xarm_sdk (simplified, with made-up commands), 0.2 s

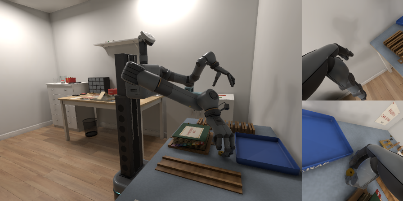R 637 -410 23, -1 1 -100, 56 -83 -1, 32, tips 17 22 124, 26 72 124, 6 71 124, -13 40 67. L 598 154 233, 0 0 -100, -100 0 0, 96, tips 17 13 122, 29 -106 123, 6 -107 125, -18 -107 121. Base. Camera 655 -1051 348, -46 87 -19, 89 46 -3
right.set_servo_cartesian([637.1, -409.8, 23.0, -179.4, -0.1, 34.4])
right.set_gripper_position(288)
right.move_thumb(16.6, 22.5, 123.6)
right.move_index(25.8, 71.5, 124.5)
right.move_middle(5.6, 71.4, 124.5)
right.move_ring(-13.1, 40.3, 66.7)
left.set_servo_cartesian([598.3, 154.0, 232.9, 180.0, 0.0, -90.0])
left.set_gripper_position(850)
left.move_thumb(16.9, 12.6, 122.0)
left.move_index(29.1, -106.0, 123.5)
left.move_middle(5.6, -106.9, 124.6)
left.move_ring(-18.0, -107.0, 121.0)
base.move(0.0, 0.0, 0.0)

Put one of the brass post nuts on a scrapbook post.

right.set_servo_cartesian([637.3, -409.9, 21.5, -179.4, -0.1, 34.4])
right.set_gripper_position(290)
right.move_thumb(16.7, 22.3, 123.6)
right.move_index(25.4, 71.6, 124.4)
right.move_middle(5.6, 71.4, 124.3)
right.move_ring(-13.2, 40.4, 66.6)
left.set_servo_cartesian([598.4, 154.1, 232.9, 180.0, 0.0, -90.0])
